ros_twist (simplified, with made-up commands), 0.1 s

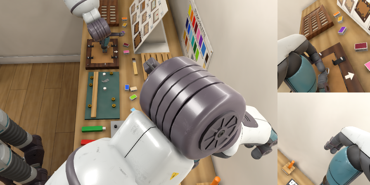R 518 -571 540, 0 0 -100, 100 0 0, 119, tips 21 -14 152, 30 130 154, 6 130 155. L 526 360 25, 2 5 -100, -17 -98 -5, 0, tips 24 -43 134, 28 -71 136, 9 -55 81. Base. Camera 285 -734 988, 25 60 -76, 94 -34 4

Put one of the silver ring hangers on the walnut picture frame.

right_twist: {linear: {x: 0.000, y: 0.000, z: 0.000}, angular: {x: 0.00, y: 0.00, z: 0.00}}
right_gripper: {position: 0.119}
right_thumb: {thumb_x: 0.000, thumb_y: 0.000, thumb_z: 0.000}
right_index: {index_x: 0.000, index_y: 0.000, index_z: 0.000}
right_middle: {middle_x: 0.000, middle_y: 0.000, middle_z: 0.000}
left_twist: {linear: {x: 0.001, y: 0.008, z: -0.022}, angular: {x: 0.00, y: 0.00, z: 0.00}}
left_gripper: {position: 0.000}
left_thumb: {thumb_x: 0.001, thumb_y: 0.001, thumb_z: 0.011}
left_index: {index_x: -0.005, index_y: -0.015, index_z: 0.006}
left_middle: {middle_x: 0.000, middle_y: 0.000, middle_z: 0.000}
cmd_vel: {linear: {x: 0.000, y: 0.000}, angular: {z: 0.00}}
